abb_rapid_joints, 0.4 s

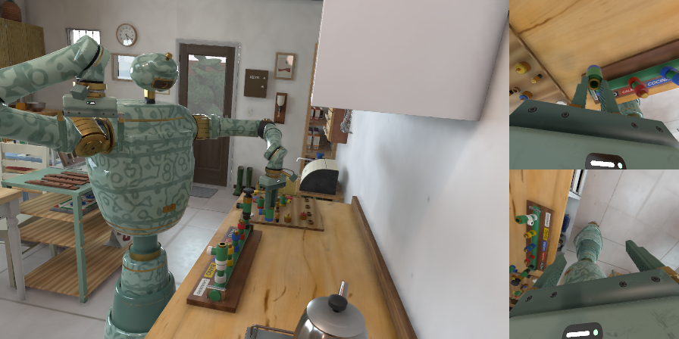R joints 149 75 -101 127 -116 154 -157, 252 -331 442, 0 0 -100, -50 -87 0, 110. L joints 96 58 -103 113 116 -96 74, 414 280 166, 0 1 -100, -17 -99 -1, 22. Torso joints 445. Base. Camera 999 -735 619, -53 80 -26, 82 57 8
T_ROB_R: MoveAbsJ [149.3,75.3,-101.0,126.8,-115.7,154.2,-156.6], vmax, fine, tool0;
T_ROB_R: g_MoveTo 110.0;
T_ROB_L: MoveAbsJ [95.6,58.3,-103.0,112.9,116.1,-95.9,74.0], vmax, fine, tool0;
T_ROB_L: g_MoveTo 21.8;
Set_torso [445.2];
Set_base [0.0,0.0,0.0];

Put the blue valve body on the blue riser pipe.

T_ROB_R: MoveAbsJ [148.9,75.6,-100.9,127.0,-115.5,153.7,-156.2], vmax, fine, tool0;
T_ROB_L: MoveAbsJ [99.6,43.0,-103.6,110.8,120.5,-96.0,83.8], vmax, fine, tool0;
T_ROB_L: g_MoveTo 0.2;
Set_torso [447.1];
Set_base [-0.1,0.1,0.0];
